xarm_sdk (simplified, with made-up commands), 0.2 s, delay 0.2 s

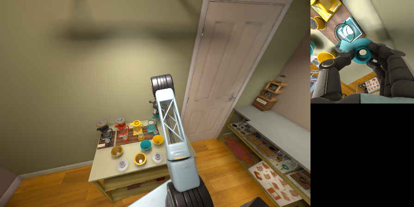R 810 -275 219, 1 0 -100, 56 -83 0, 45, tips 0 -33 176, 30 24 177, 0 36 179, -30 25 177. Base. Camera 18 163 999, 73 -38 -58, -46 -89 0
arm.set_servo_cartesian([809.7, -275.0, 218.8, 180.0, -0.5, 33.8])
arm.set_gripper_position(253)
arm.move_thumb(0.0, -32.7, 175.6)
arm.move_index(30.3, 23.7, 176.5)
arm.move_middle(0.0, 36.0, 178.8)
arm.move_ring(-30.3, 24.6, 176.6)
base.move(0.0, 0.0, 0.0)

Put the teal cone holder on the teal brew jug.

arm.set_servo_cartesian([809.9, -232.7, 206.7, 180.3, -0.4, 16.4])
arm.set_gripper_position(169)
arm.move_thumb(0.0, -27.2, 174.6)
arm.move_index(30.3, 24.7, 177.5)
arm.move_middle(0.0, 24.9, 176.8)
arm.move_ring(-30.3, 25.1, 177.6)
base.move(0.1, 0.0, 0.0)
